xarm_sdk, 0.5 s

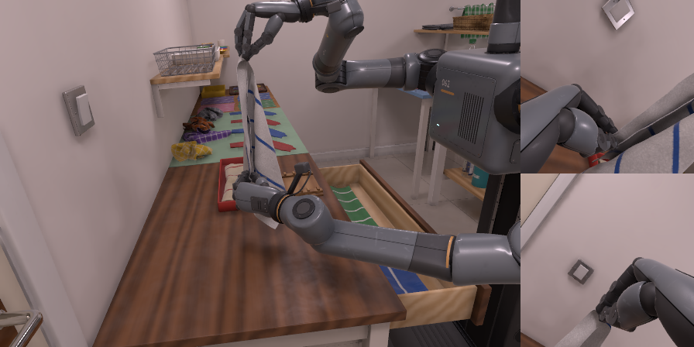R 629 26 1271, 56 2 -83, 83 2 56, 0, tips 14 41 124, 23 45 123, 6 51 126, -13 47 121. L 647 55 994, 3 -100 -4, -100 -3 0, 0, tips 16 -38 125, 24 -52 125, 6 -51 126, -13 -48 121. Base. Camera 632 783 1325, -1 -91 -41, -100 5 -8
right.set_servo_cartesian([628.8, 25.6, 1270.9, 145.7, -0.2, 91.8])
right.set_gripper_position(0)
right.move_thumb(14.2, 40.7, 123.8)
right.move_index(23.3, 45.4, 123.2)
right.move_middle(5.6, 50.9, 126.0)
right.move_ring(-12.6, 47.3, 120.9)
left.set_servo_cartesian([647.2, 54.9, 994.0, 179.1, -87.9, -87.6])
left.set_gripper_position(0)
left.move_thumb(16.3, -38.2, 124.9)
left.move_index(23.9, -52.4, 125.4)
left.move_middle(5.6, -50.7, 126.0)
left.move_ring(-12.6, -47.8, 121.3)
base.move(0.0, 0.0, 0.0)

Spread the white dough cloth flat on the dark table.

right.set_servo_cartesian([628.7, 25.7, 1271.0, 145.7, -0.2, 91.8])
right.move_thumb(20.7, 71.2, 109.1)
right.move_index(22.3, 32.2, 116.9)
right.move_middle(5.6, 38.5, 119.8)
right.move_ring(-13.0, 47.2, 120.9)
left.set_servo_cartesian([647.4, 54.8, 994.4, 179.3, -87.9, -87.8])
left.move_thumb(21.1, -70.8, 109.4)
left.move_index(21.9, -31.7, 116.3)
left.move_middle(5.6, -40.6, 119.3)
left.move_ring(-13.1, -47.5, 121.3)
